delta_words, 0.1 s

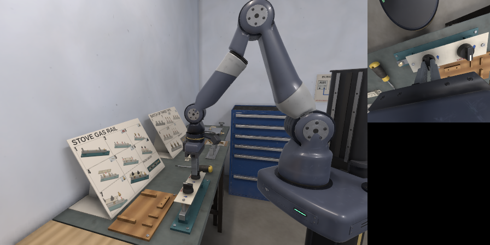R 38 324 656, -1 100 0, -32 0 -95, 11. Base. Camera 438, 0 20 98, 100 2 0

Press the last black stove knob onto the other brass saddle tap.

R up 2 tipaway 0 close 11 B500500500
